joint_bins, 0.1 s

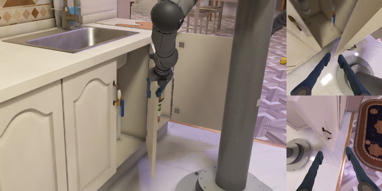R joints -20 49 19 53 121 -75 -78, 287 -664 619, 45 34 -83, 60 -80 0, 82. L joints -1 56 -60 109 11 -37 53, 326 233 585, 46 -29 -84, -54 -84 0, 27. Camera -572 1369 1124, 60 -71 -36, -76 -65 3

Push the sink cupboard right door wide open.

129 127 129 125 130 126 125 252 154 126 108 120 163 136 86 55
